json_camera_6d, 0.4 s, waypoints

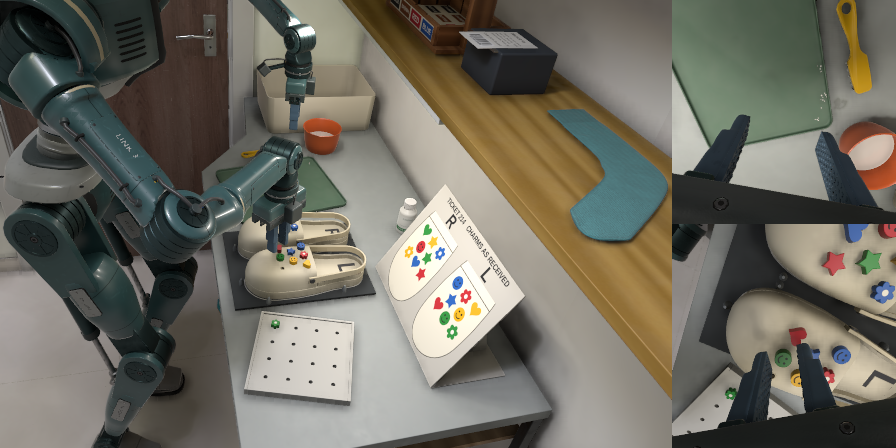R -120 38 1170, -10 79 61, 59 -45 67, 24. L -106 -272 1460, -10 78 61, 3 -62 79, 60. Base. Camera 868, 10 -79 -61
{"right": {"position": [-0.120, 0.038, 1.170], "rotation": [-0.804, -0.427, 0.415, 0.586, -0.448, 0.675], "gripper": 0.024}, "left": {"position": [-0.106, -0.272, 1.460], "rotation": [-0.994, -0.098, -0.043, 0.026, -0.616, 0.788], "gripper": 0.060}, "base": [0.000, 0.000, 0.000]}

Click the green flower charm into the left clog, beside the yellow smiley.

{"right": {"position": [-0.114, 0.104, 1.097], "rotation": [-0.808, -0.423, 0.410, 0.580, -0.451, 0.678], "gripper": 0.024}, "left": {"position": [-0.106, -0.271, 1.460], "rotation": [-0.994, -0.098, -0.043, 0.026, -0.616, 0.787], "gripper": 0.060}, "base": [0.000, 0.000, 0.000]}
